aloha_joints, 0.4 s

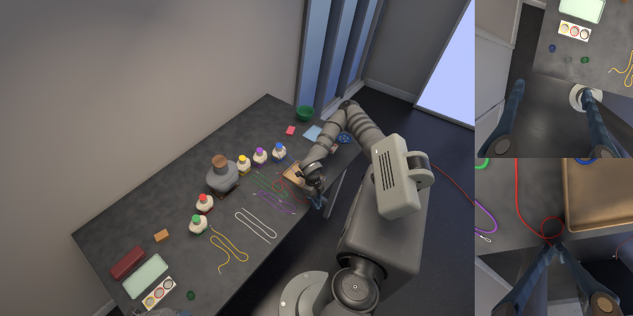R joints 82 60 -110 142 -123 90 -111, 231 -213 851, -28 6 -96, -25 -97 2, 0. L joints 81 87 -65 102 131 -118 46, 451 544 1068, 17 -2 -98, -15 -99 0, 124. Camera 158 538 1999, 37 -55 -75, -87 -49 -7
[1.411, 1.512, -1.131, 1.776, 2.290, -2.057, 0.802, 1.00, 1.432, 1.051, -1.917, 2.470, -2.152, 1.576, -1.945, 0.00]

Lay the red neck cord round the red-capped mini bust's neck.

[1.411, 1.512, -1.131, 1.776, 2.290, -2.057, 0.802, 1.00, 1.511, 1.054, -1.854, 2.489, -2.001, 1.663, -1.985, 0.00]
